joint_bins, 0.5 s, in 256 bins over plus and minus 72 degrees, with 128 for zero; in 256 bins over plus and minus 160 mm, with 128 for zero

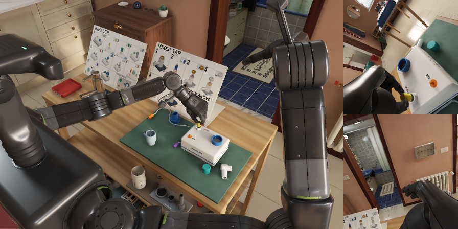R joints 98 61 -36 99 -99 84 -103, 474 -293 591, 43 70 -57, 89 -42 15, 96, tips 15 -12 123, 21 106 124, 4 106 125, -13 107 122, -28 104 102. L joints 67 4 -51 53 72 -67 -62, 614 -43 122, 29 -3 -96, 0 100 -3, 3, tips 15 -35 124, 15 -61 125, 7 -45 63, -10 -43 56, -22 -42 51. Torso joints 335. Base. Camera -96 -452 883, 59 46 -66, 61 -79 -1

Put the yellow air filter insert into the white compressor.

128 128 128 128 128 128 128 255 128 128 128 128 128 128 128 128 128 128 128 128 128 128 128 127 127 128 126 128 130 126 1 128 128 128 128 128 128 128 128 128 128 128 128 128 128 128 128 128 128 128
